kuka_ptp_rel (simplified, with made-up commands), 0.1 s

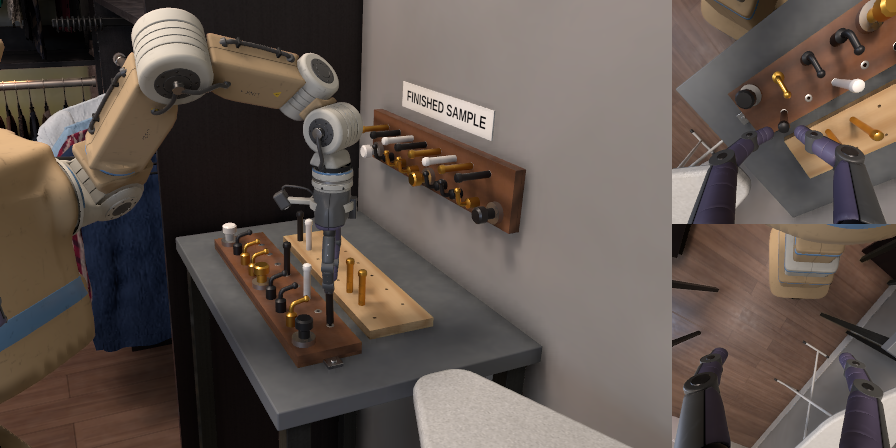R joints 162 5 -117 89 -77 68 75, 324 -123 1105, 0 0 -100, 0 100 0, 126, tips 0 -74 146, 0 74 147. L joints 142 -9 116 105 61 42 115, 353 444 962, 0 -1 -100, -51 86 -1, 23, tips 0 20 146, 0 -20 147. Torso joints 381. Base. Camera 919 -323 1423, -55 75 -36, 81 59 1

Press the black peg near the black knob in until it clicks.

L: PTP_REL {A1 0.06, A2 0.09, A3 0.07, A4 -0.27, A5 0.06, A6 0.17, A7 0.21}
L: GRIP(23.2)
